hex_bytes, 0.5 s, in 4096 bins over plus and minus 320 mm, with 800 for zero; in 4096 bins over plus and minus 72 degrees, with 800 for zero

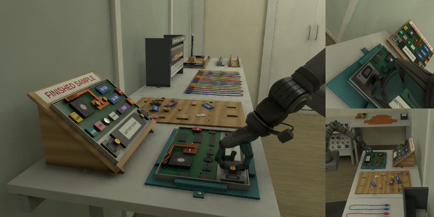R 164 338 583, 0 100 0, -97 0 23, 5, tips 14 26 91, 15 49 92, 6 38 59. Base. Camera 1124, 0 30 95, 100 1 0

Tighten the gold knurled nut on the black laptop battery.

800800800800800800E527C47DA80A82E82D80A800800800800800800
